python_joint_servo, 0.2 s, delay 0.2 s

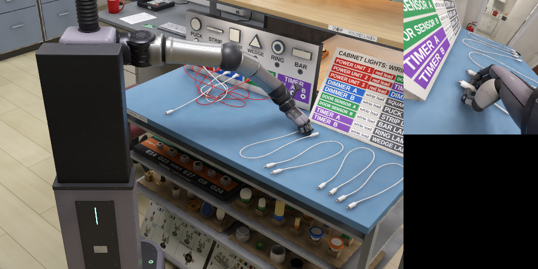R joints 97 95 32 57 64 51 -27, 146 -758 851, 20 -41 -89, -90 -44 0, 0, tips 14 28 90, 16 47 91, 6 36 58, -8 34 53. Torso joints 836. Base. Camera -1421 -322 1796, 85 -2 -52, -2 -100 1
arm.servo_j([1.691, 1.657, 0.567, 0.996, 1.113, 0.898, -0.468])
arm.gripper.move(0.000)
arm.move_thumb(0.014, 0.028, 0.090)
arm.move_index(0.016, 0.047, 0.091)
arm.move_middle(0.006, 0.036, 0.058)
arm.move_ring(-0.008, 0.034, 0.053)
torso.move(0.836)
base.move(0.000, 0.000, 0.000)

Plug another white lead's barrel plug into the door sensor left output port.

arm.servo_j([1.716, 1.846, 0.933, 1.288, 0.836, 1.233, -0.503])
arm.move_thumb(0.017, 0.047, 0.079)
arm.move_index(0.020, 0.030, 0.079)
arm.move_middle(0.006, 0.036, 0.054)
arm.move_ring(-0.008, 0.034, 0.050)
